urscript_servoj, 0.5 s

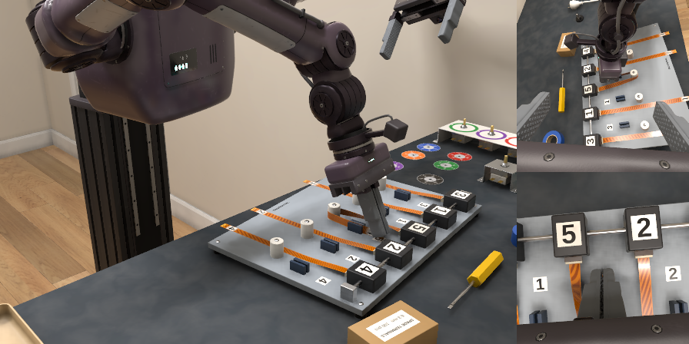R joints 116 12 -125 99 -57 -3 -2, 548 -42 36, 40 -2 -92, -5 -100 0, 1. L joints 110 64 -86 103 -64 43 -140, 499 146 283, 10 -75 -65, -92 19 -36, 110. Torso joints 598. Camera 917 -790 485, -58 71 -39, 79 62 -3
servoj([2.0165, 0.2119, -2.1794, 1.7289, -0.9869, -0.0587, -0.0327]) # right
rq_move(253) # right
servoj([1.9248, 1.1156, -1.4971, 1.7920, -1.1190, 0.7422, -2.4520]) # left
rq_move(0) # left
set_torso([0.598])

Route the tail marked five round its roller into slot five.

servoj([2.0192, 0.2154, -2.1746, 1.7532, -0.9943, -0.0684, -0.0157]) # right
rq_move(223) # right
